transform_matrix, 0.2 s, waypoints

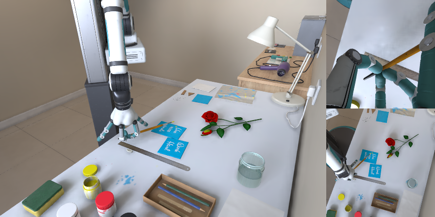R 24 -457 37, -2 6 -100, 31 -95 -7, 4, tips 0 -9 132, 104 -34 137, 7 9 133, -6 8 133, -104 -34 137. Camera 55 -1165 544, 15 86 -48, 98 -19 -3
matrix: 0.950 0.311 -0.022 0.024 0.312 -0.948 0.063 -0.457 -0.001 -0.067 -0.998 0.037; gripper: 0.004; thumb: 0.000 -0.009 0.132; index: 0.104 -0.034 0.137; middle: 0.007 0.009 0.133; ring: -0.006 0.008 0.133; little: -0.104 -0.034 0.137

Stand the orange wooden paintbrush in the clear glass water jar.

matrix: 0.950 0.311 -0.021 0.024 0.312 -0.948 0.065 -0.457 0.000 -0.069 -0.998 0.046; gripper: 0.000; thumb: 0.000 -0.006 0.131; index: 0.106 -0.034 0.135; middle: 0.004 0.004 0.130; ring: -0.003 0.005 0.130; little: -0.106 -0.034 0.135
